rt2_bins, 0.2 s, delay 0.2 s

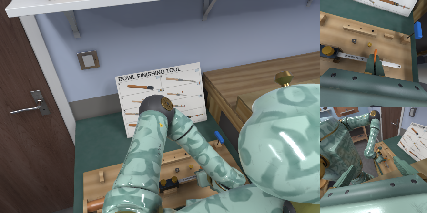R 309 -270 1268, 1 91 -40, 100 1 4, 110. L 396 20 938, 66 15 -74, 23 -97 0, 3. Base. Camera -77 180 1664, 77 -2 -64, -5 -100 -3

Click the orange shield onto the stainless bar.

0 128 128 128 128 128 128 0 128 128 130 128 128 128 255 128 128 128
